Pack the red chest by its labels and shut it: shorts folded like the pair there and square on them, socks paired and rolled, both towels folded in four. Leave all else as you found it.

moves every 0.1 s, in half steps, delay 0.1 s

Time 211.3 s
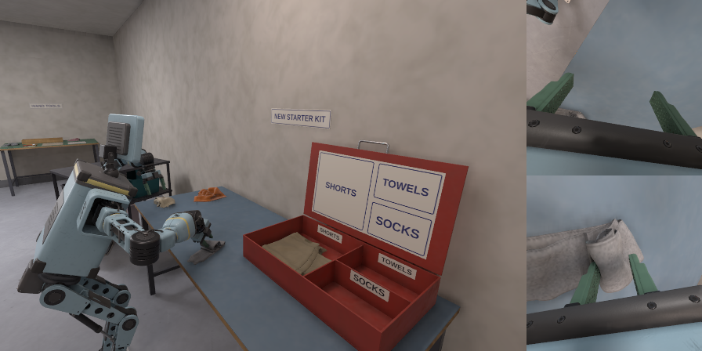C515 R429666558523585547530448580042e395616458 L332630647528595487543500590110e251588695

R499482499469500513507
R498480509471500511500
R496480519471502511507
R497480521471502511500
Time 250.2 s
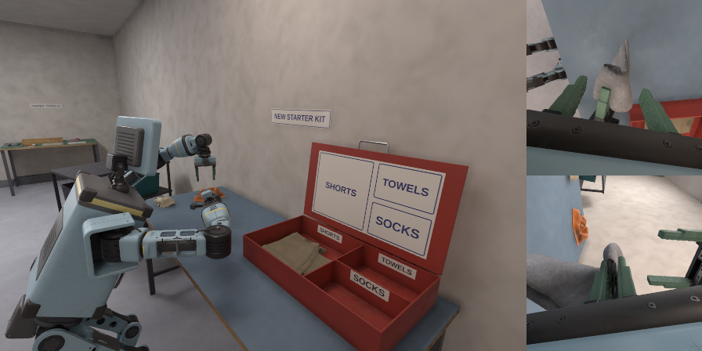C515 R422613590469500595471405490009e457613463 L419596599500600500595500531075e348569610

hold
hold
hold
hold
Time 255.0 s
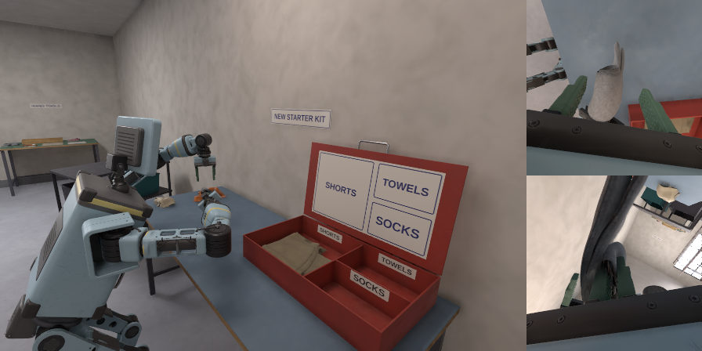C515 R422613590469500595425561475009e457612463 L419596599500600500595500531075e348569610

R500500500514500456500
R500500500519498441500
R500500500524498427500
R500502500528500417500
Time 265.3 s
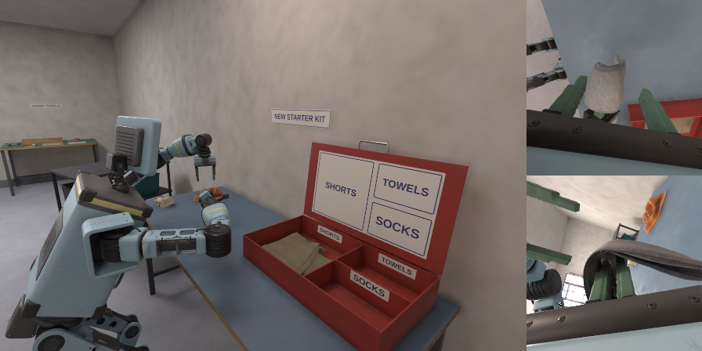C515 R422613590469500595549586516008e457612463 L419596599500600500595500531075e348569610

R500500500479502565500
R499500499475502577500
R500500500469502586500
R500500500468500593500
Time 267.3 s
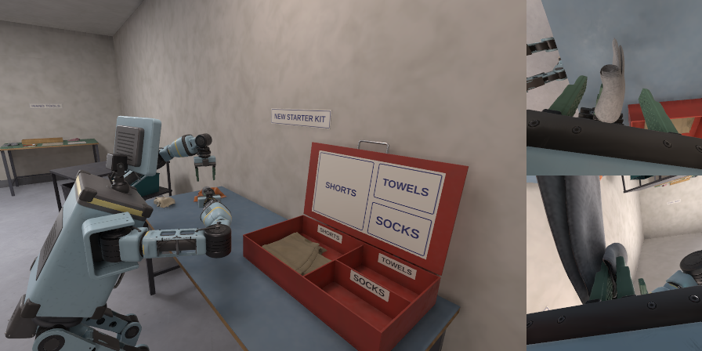C515 R422613590469500595405500469008e457612463 L419596599500600500595500531075e348569610

hold
hold
hold
hold
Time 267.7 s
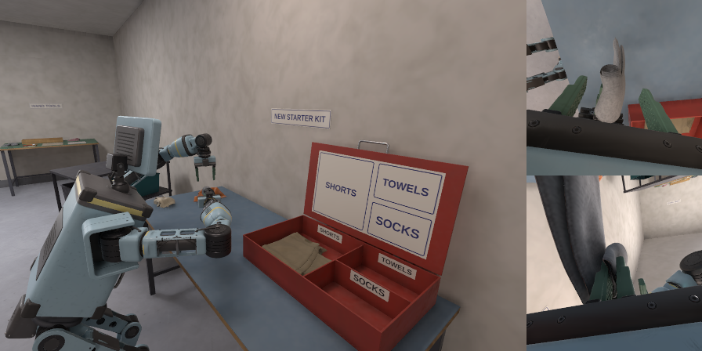C515 R422613590469500595405500469008e457612463 L419596599500600500595500531075e348569610

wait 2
L505512494500500500497
L508524488
L509530487
L509530487500500500495
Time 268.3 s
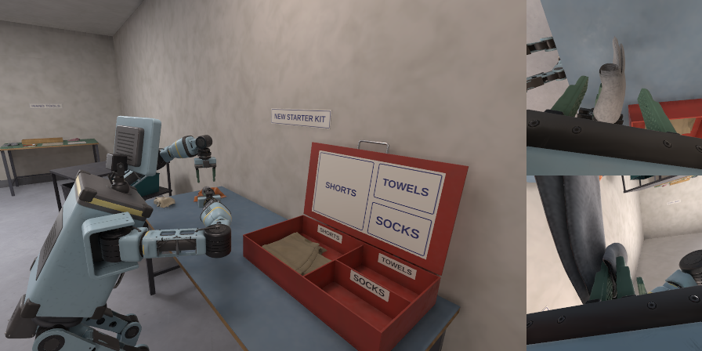C515 R422613590469500595405500469008e457612463 L420599598500600500595500531072e348570611

L505534491
L503540497
L500542500
L501544499500500500495e498514511
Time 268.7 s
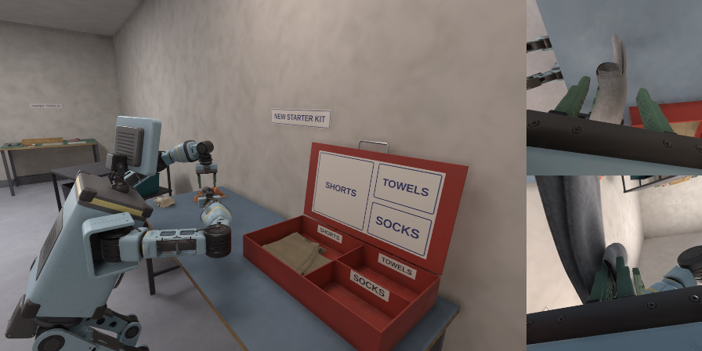C515 R422613590469500595405500469008e457612463 L421607596500600500595500531067e349574613

L501544499
L501540499
L500524500
hold
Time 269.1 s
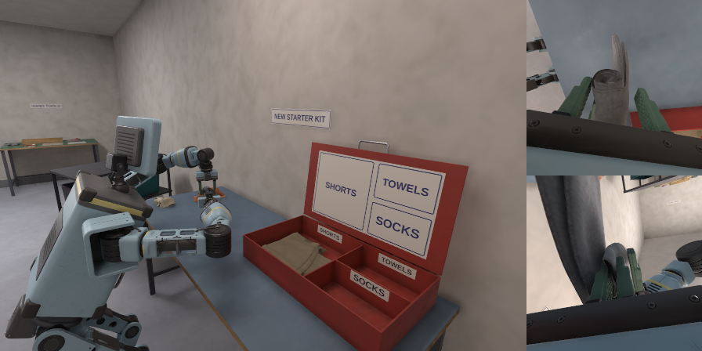C515 R422613590469500595405500469008e457612463 L421616596500600500595500531062e349578615

hold
L499498499500500500489
hold
L500500500
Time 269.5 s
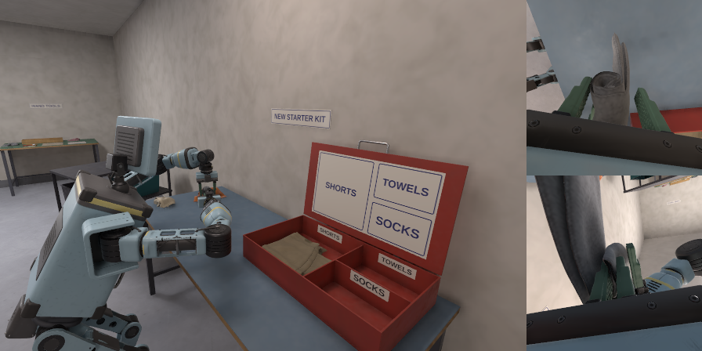C515 R422613590469500595405500469008e457612463 L421617596500600500595500531062e348578616

hold
L500500500500500500490
hold
hold
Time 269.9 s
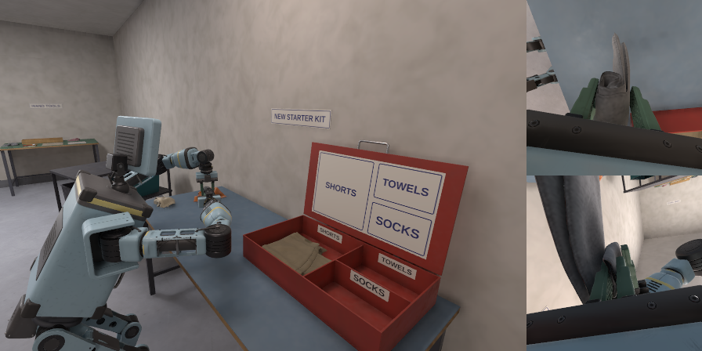C515 R422613590469500595405500469008e457612463 L421617596500600500595500531045e348578616

hold
hold
hold
hold
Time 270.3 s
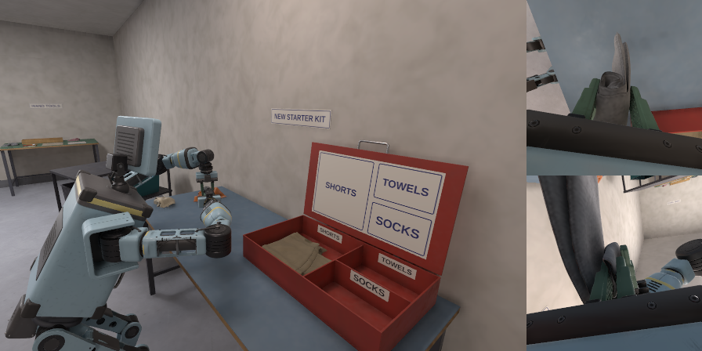C515 R422613590469500595405500469008e457612463 L421617596500600500595500531041e348578616

hold
hold
hold
hold
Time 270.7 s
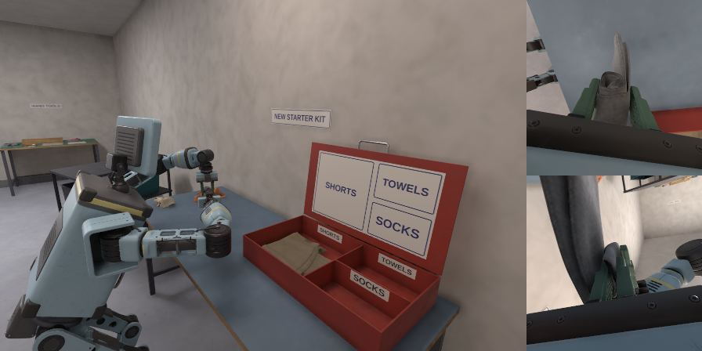C515 R422613590469500595405500469008e457612463 L421617596500600500595500531041e348578616

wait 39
L499500499500500500490
hold
hold
L500500500500500500497
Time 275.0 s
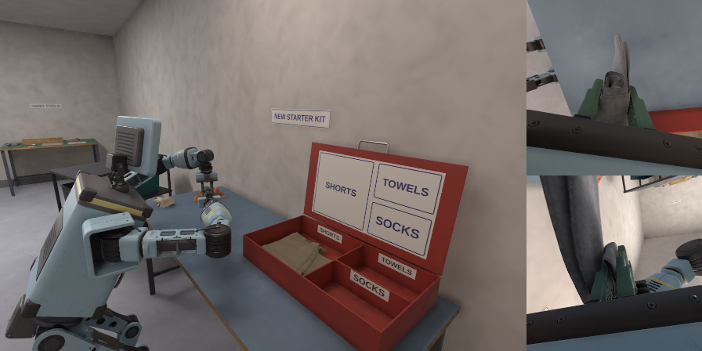C515 R422613590469500595405500469008e457612463 L421617596500600500595500531033e348578616

hold
hold
L500500500500500500490
hold
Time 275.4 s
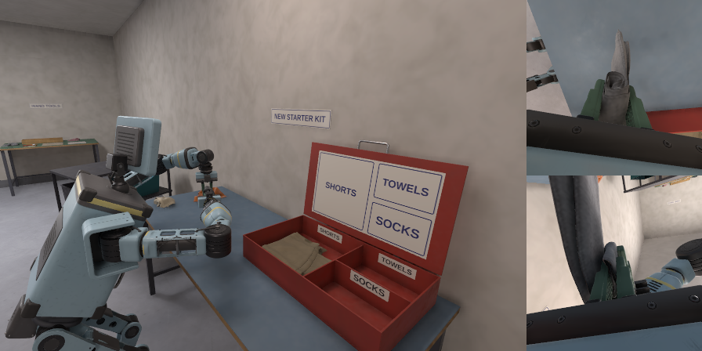C515 R422613590469500595405500469008e457612463 L421617596500600500595500531029e348578616

L500500500500500500490
L500500500500500500490
L500500500500500500493
L500500500500500500493
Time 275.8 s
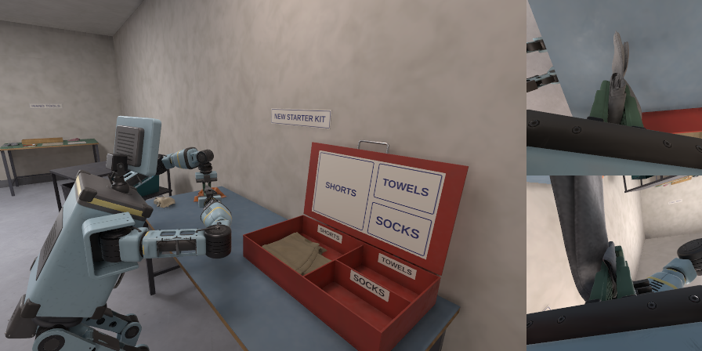C515 R423613590469500595405500469008e457612463 L421617595500600500595500531014e348578616

L501498501500500500493
L503498500500500500493
L503500500500500500494
hold
hold
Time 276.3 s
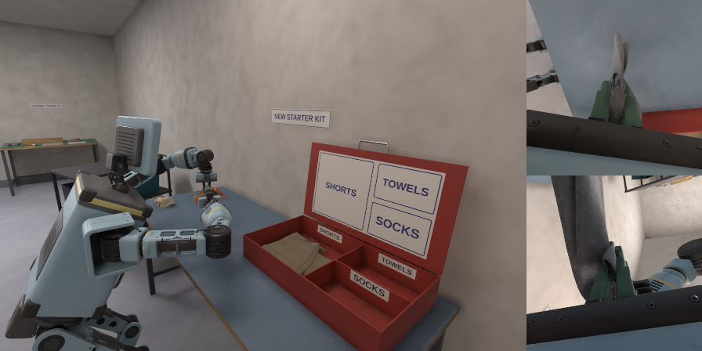C515 R423613590469500595405500469008e457613463 L420617595500600500595500531013e348578616

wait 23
R494500500500498500505
hold
R497500500500498500497
hold
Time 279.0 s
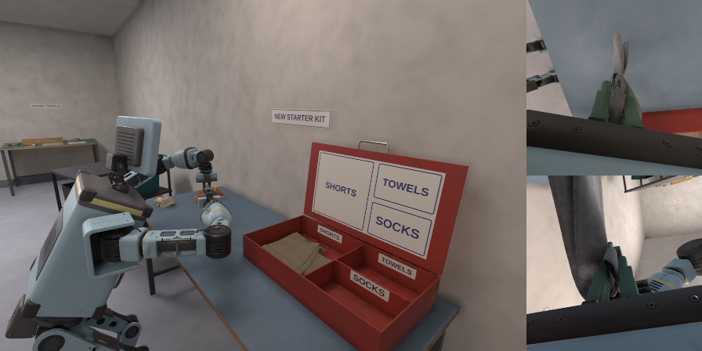C515 R422613590469500595405500469013e457613463 L421617596500600500595500531013e348578616

R497500500500498500509
hold
hold
R500500500
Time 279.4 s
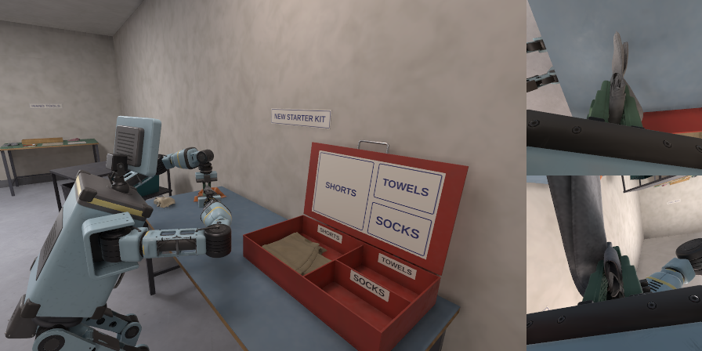C515 R422613590468500595405500468020e457612463 L421617596500600500595500531013e348578616

hold
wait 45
L499500501
L495500512
L491500527
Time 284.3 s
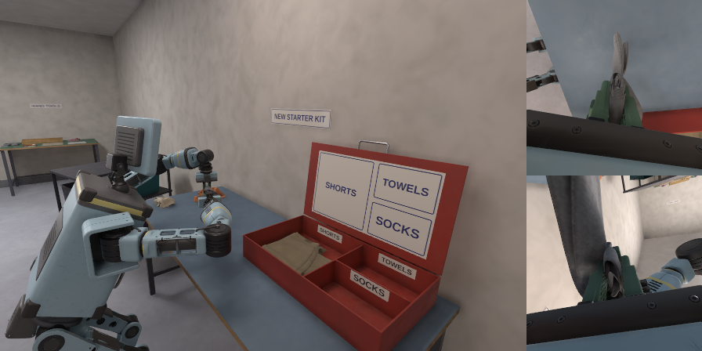C515 R422613590468500595405500468020e457611463 L421617596500600500595500531013e348578616

L487500537
L487500540
L489500539e481498512
L489500539
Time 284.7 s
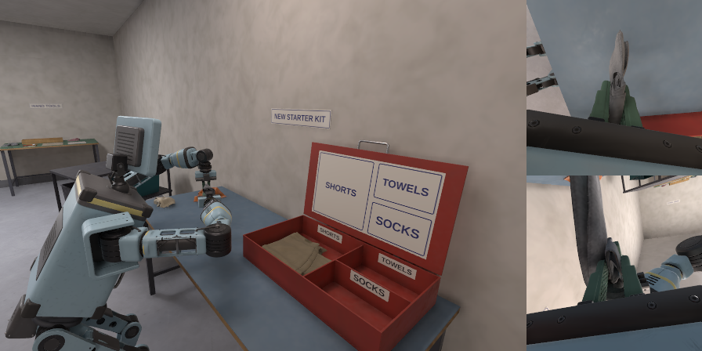C515 R422613590468500595405500468020e457611463 L418617603500600500595500531013e345580619

L487498537
R500500500500500500513 L487498537
L491472527
R500500500500500500518 L495442514
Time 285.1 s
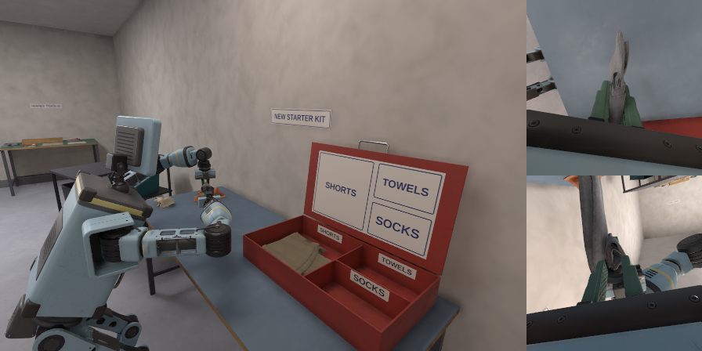C515 R422613590468500595405500468028e457611463 L416617611500600500595500531013e341580621

L499424507
R499500499500500500513 L497422506e506462473
L496422507e509460470
R500500500 L498424509e511466467
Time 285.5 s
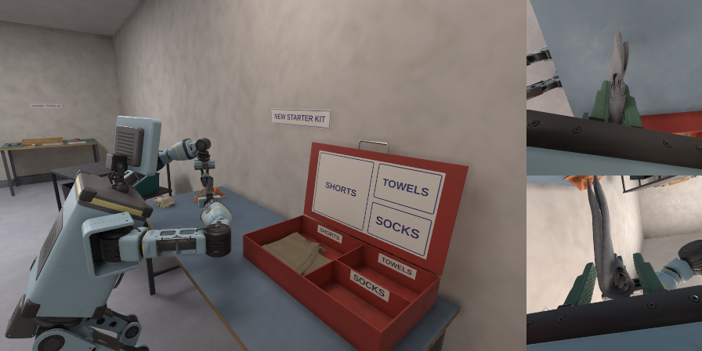C515 R422613590468500595405500468060e457611463 L415602614500600500595500531013e342573617

L499450504
L500482500
hold
hold
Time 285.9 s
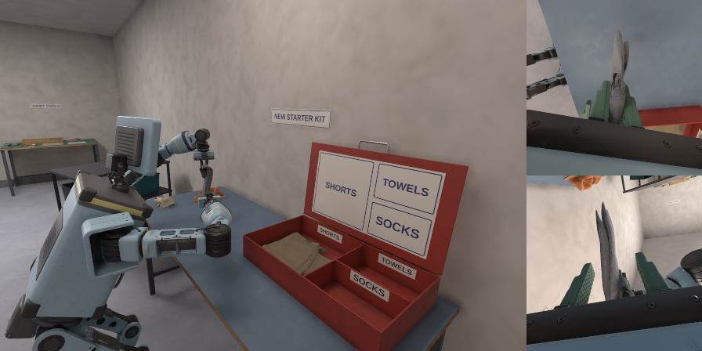C515 R422613590468500595405500468059e457611463 L414591614500600500595500531013e344568613

hold
hold
hold
hold
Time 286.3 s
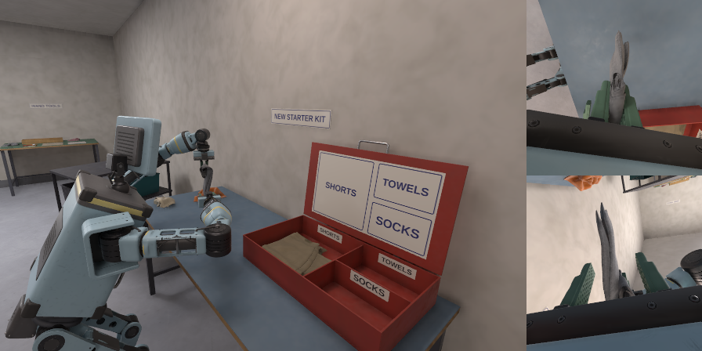C515 R422613590468500595405500468059e457611463 L414591614500600500595500531013e344568613

hold
R500500500499500504500
R500500500498500511500
R500500500492502523500
R500500500487500534500
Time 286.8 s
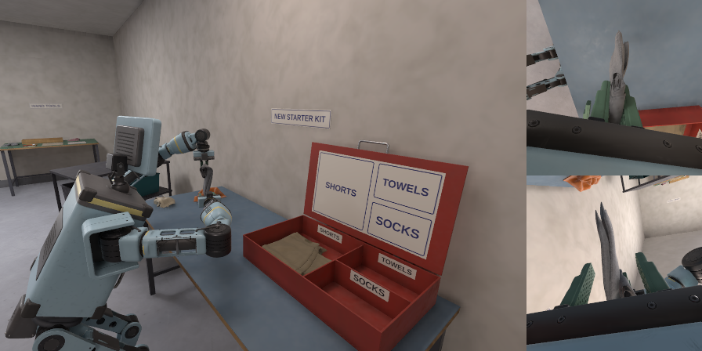C515 R422613590468500595405496468059e457612463 L414591615500600500595500531013e344568613

R499500499485500546500
R500500500481500556500
R500502500477500566500
R499498501476500576500
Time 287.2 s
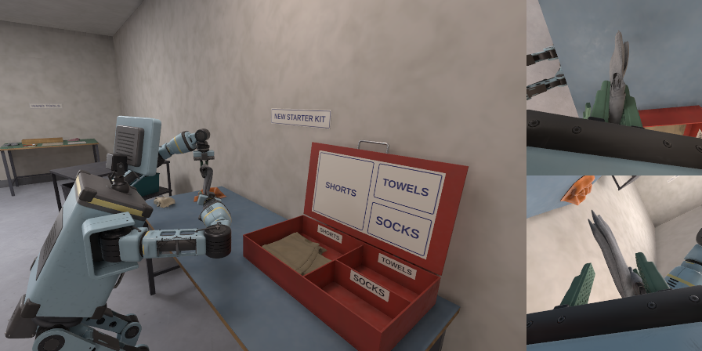C515 R422613590468500595411467470059e457612463 L414591615500600500595500531013e344569613

R497500500472500583500
R500500500470500589500
R500498500468500593500
R500498500467502598500
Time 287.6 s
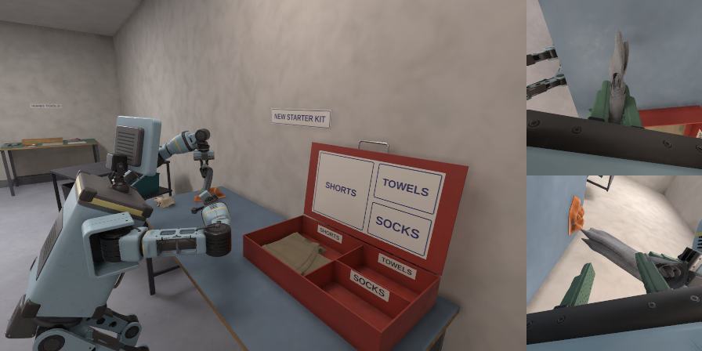C515 R422613590468500595455412485059e457611463 L414591615500600500595500531013e344568613

R500500500466502599500e503512500
R501502499467500598500
R500500500468502596500
R501500501468502593500
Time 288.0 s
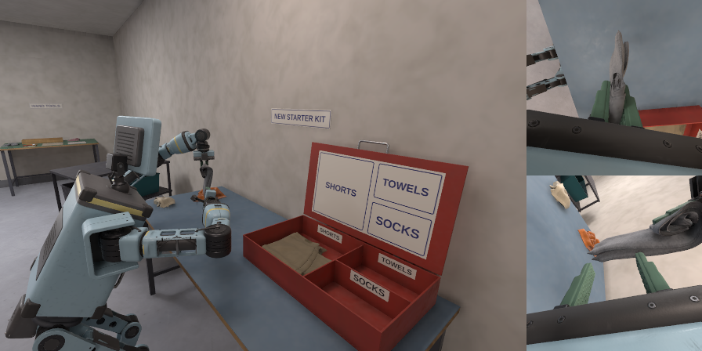C515 R422613590468500595527404510059e457613463 L414591614500600500595500531013e344568613

R501496501471502587500
R501502499472500583500
R501500499477500574500
R501502501479502565500
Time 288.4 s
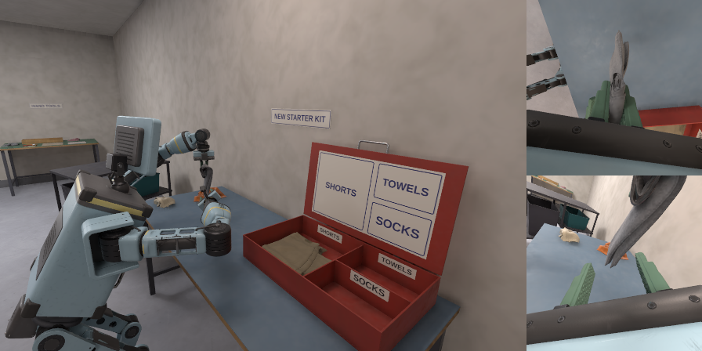C515 R422612590468500595581447527059e457611463 L414591615500600500595500531013e344568613

R501500501482502554500
R500498500486500544500
R500502500489500533500
R500500500494500519500
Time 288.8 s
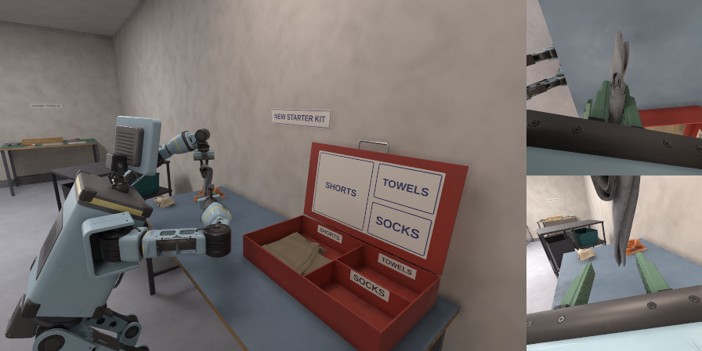C515 R422612590468500595594490531059e457612463 L414591615500600500595500531013e344568613

R500500500498500509500
R500502500499500501500
R500500500
hold
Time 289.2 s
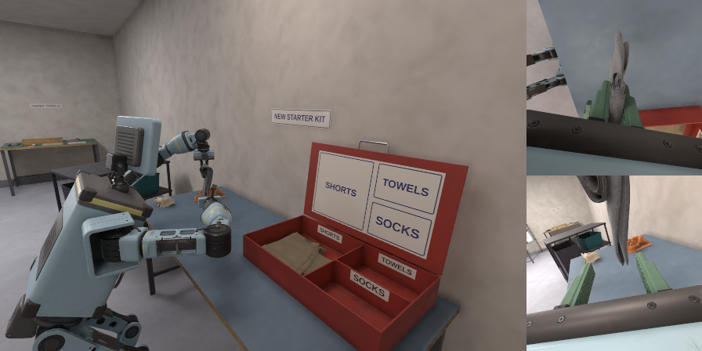C515 R422613590468500595595501532059e457612463 L414591615500600500595500531013e344568613

hold
L501494493496500499500
L501486482491500498500
L500480473487500496500
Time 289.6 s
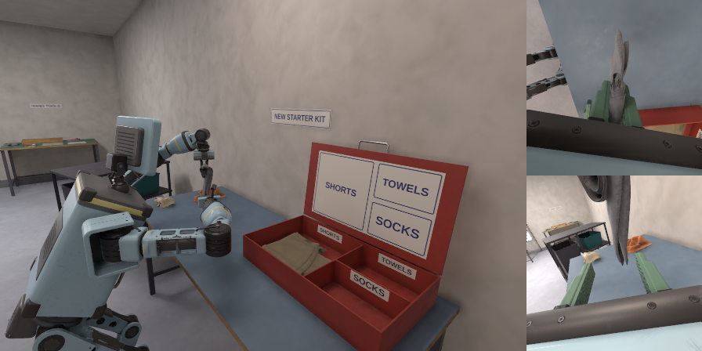C515 R422613590469500595595500531059e457611463 L414591614500600500595500531013e344568613

L503478470487500496500
L503480470487500496500
L503480470487500496500
L502480472486500495500
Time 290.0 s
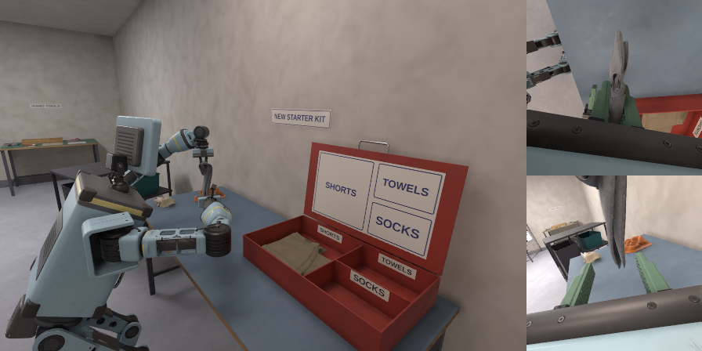C515 R422613590469500595595500531059e457611463 L415586608503599490595500531013e345568612

L502480472486500495500
L501486479489500498500
hold
L500500497500500500500
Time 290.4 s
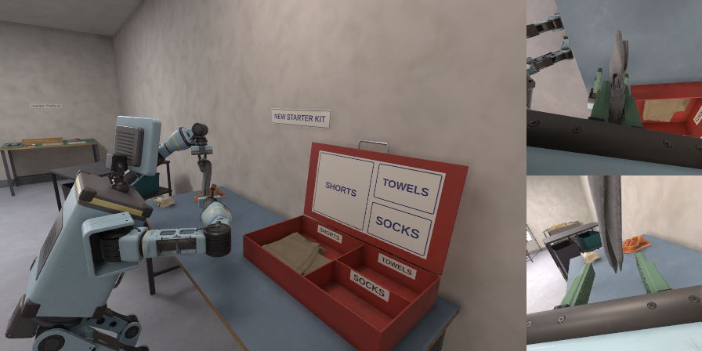C515 R422613590469500595595500531059e457611463 L415582602507598480595500531013e345567611

L500500500
hold
hold
hold
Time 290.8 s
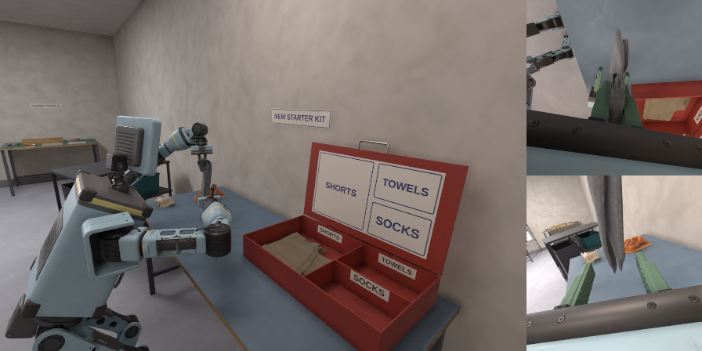C515 R422613590469500595595500531059e457611463 L415582602507598480595500531013e345567611

hold
hold
hold
hold
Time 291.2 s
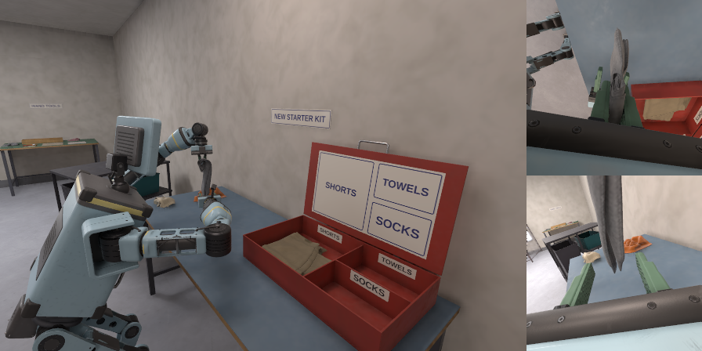C515 R422613590469500595595500531059e457611463 L415582602507598480595500531013e345567611

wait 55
L505500486
R500500500500500500496 L512500470
L513500463e508492486
R501500499500500500495 L511500464
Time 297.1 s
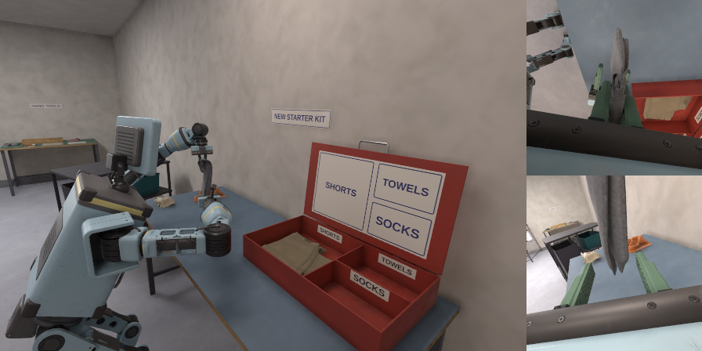C515 R422613590469500595595500531059e457611463 L416582600507598480595500532013e346567610

R500500500 L510500466
L513500466
L513500466
L511500467
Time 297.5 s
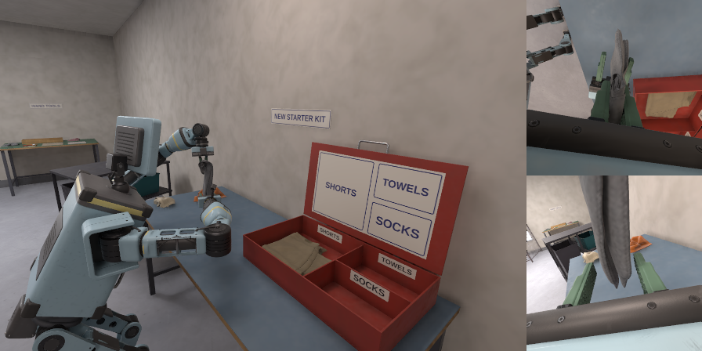C515 R422613590468500595595500532054e457611463 L419582591507598481595500531013e348566607

L508500480
hold
R500500500500500500497
R500500500500500500496
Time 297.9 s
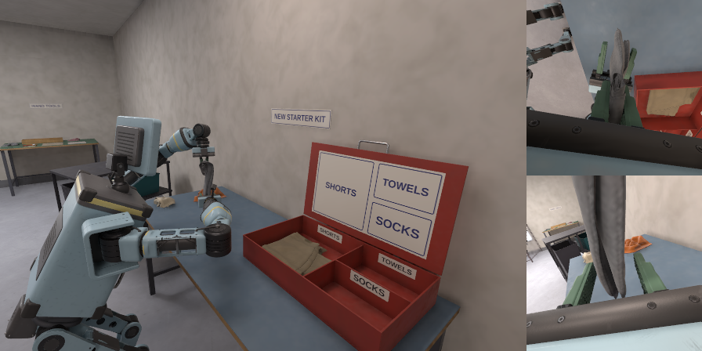C515 R422613590469500595595500531054e457611463 L421582586507598481595500531013e350566605

hold
R500500500500500500488 L499500499
hold
hold
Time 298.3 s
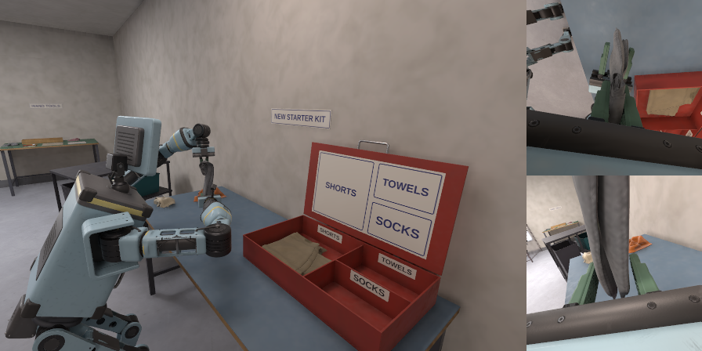C515 R422613590469500595595500531038e457611463 L421582586507598481595500531013e350566605

R500500500500500500489
hold
R500500500500500500489
hold
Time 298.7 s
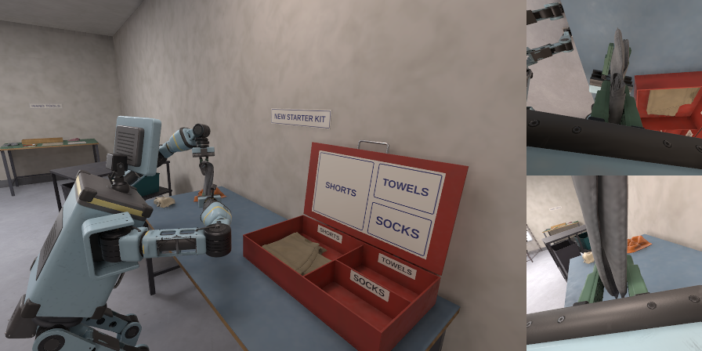C515 R422613590469500595595500531027e457611463 L421582586507598480595500531013e350566605

R500500500500500500484
hold
hold
hold
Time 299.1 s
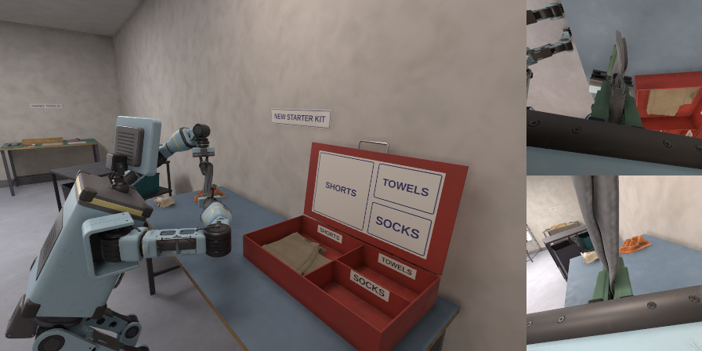C515 R422613590469500595595500531004e457611463 L421582586507598480595500531013e350566605

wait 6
L516510506
L532522513
L539530514
L539528517
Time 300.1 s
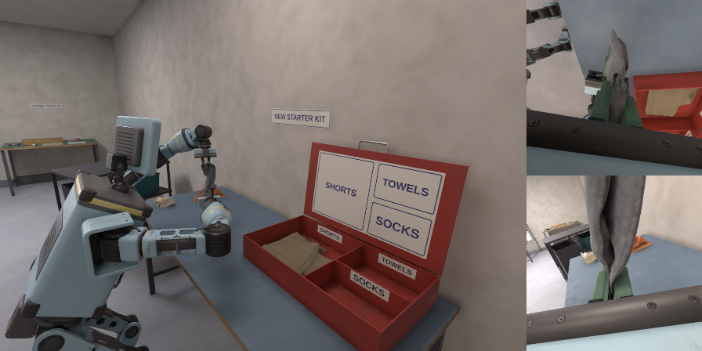C515 R422613590469500595595500531004e457611463 L423584587507598480595500531013e353567604

L537526515
L537528515
L535540516
L532552516e518520492
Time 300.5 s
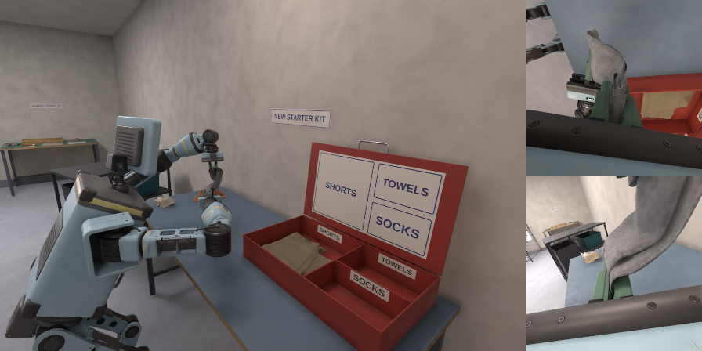C515 R422613590469500595595500531004e457611463 L433591591506598480595500531013e360571599

L530554517
L528552517
L520548511
L510544504
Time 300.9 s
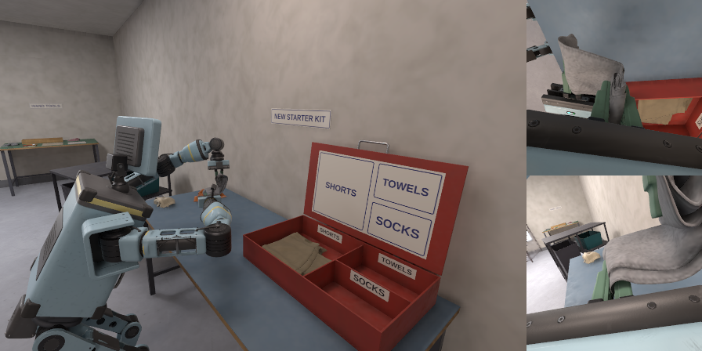C515 R422613590469500595595500531004e457611463 L439603595507598480595500531013e364576597

L504540501
L503536503500500500510
L503520500500500500507
hold
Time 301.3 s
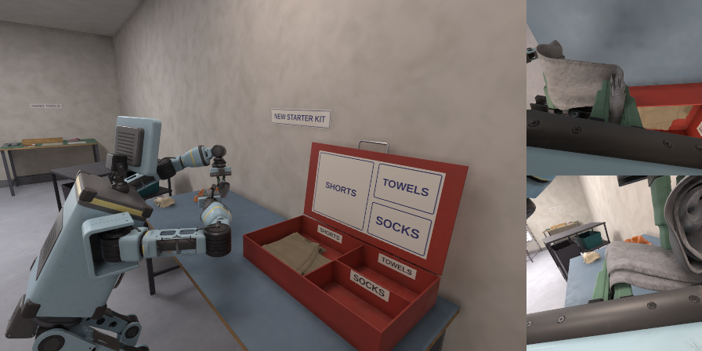C515 R422613590469500595595500531004e457611463 L441612596507598481595500531020e364581601

L500500500
L500500500500500500520
hold
hold
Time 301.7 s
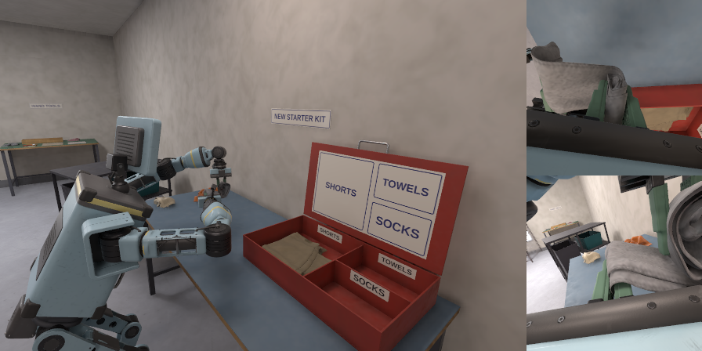C515 R422613590469500595595500531004e457611463 L441613596507598481595500531020e364582601

hold
L500500500500500500520
hold
hold
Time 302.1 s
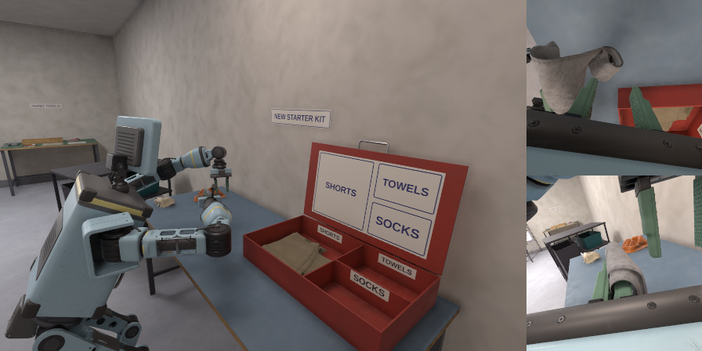C515 R422613590469500595595500531004e457611463 L441613596507598481595500531054e364582601

hold
L499496501500500500505
L496474510
L494452519500500500505
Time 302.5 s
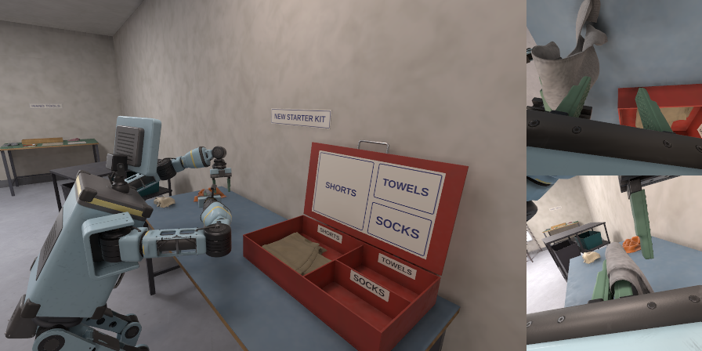C515 R422613590469500595595500531004e457611463 L441613596507598481595500531065e364582601

L494446521
L494448519
L482464513504500501500
L468480508509500502500
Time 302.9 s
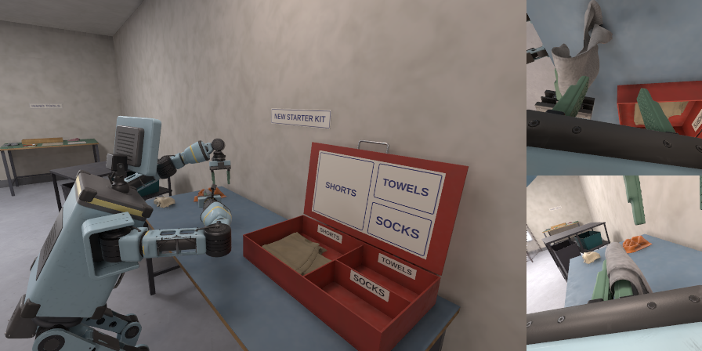C515 R422613590469500595595500531004e457611463 L440601600507598480595500531070e367577593

L459488509510500504500e451482553
L452488508512500505503e448480547
L442484507514500505500e444478549
L435482508517500505504e442478545
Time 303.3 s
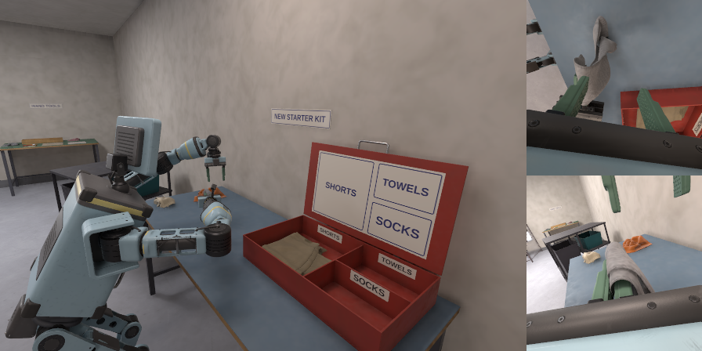C515 R422613590468500595595500532004e457611463 L431598602504599488595500531071e358573602

L433482511517500505500e446478538
L448486509512500505500
L478494504
L497500500
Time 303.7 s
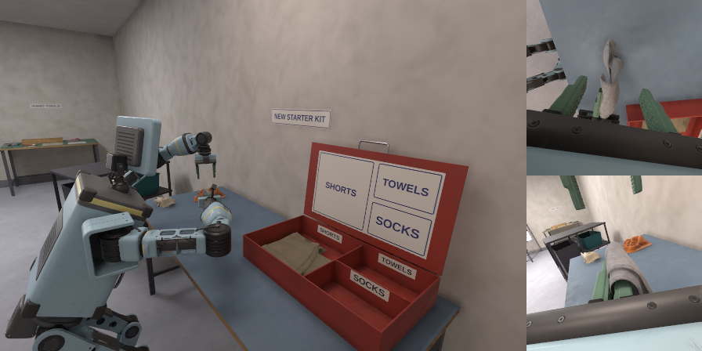C515 R422612590468500595595500532004e457611463 L418594604501600500595499531075e346568611

hold
hold
hold
hold
hold
